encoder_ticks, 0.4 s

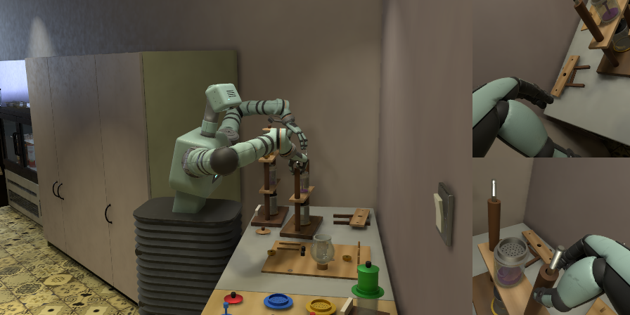R joints 90 84 -57 127 110 -59 73, 462 -115 259, -17 43 -89, 93 38 1, 8, tips 12 25 104, 12 55 106, 5 37 53. L joints 86 119 -55 128 136 -66 19, 417 312 283, 0 0 -100, -84 55 0, 74, tips 13 3 104, 18 -82 105, 4 -86 105. Torso joints 161. Base. Camera 626 -1990 697, -21 96 -20, 98 20 -3
3070,3007,1403,3497,3304,1378,2873,8,12,25,104,12,55,106,5,37,53,3025,3402,1427,3501,3591,1299,2268,74,13,3,104,18,-82,105,4,-86,105,161,0,0,2048

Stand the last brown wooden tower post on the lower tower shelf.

3082,3017,1412,3483,3343,1362,2854,14,12,20,104,13,59,105,5,37,53,3000,3220,1446,3471,3404,1273,2468,66,12,-1,105,18,-79,105,4,-81,105,161,0,0,2048
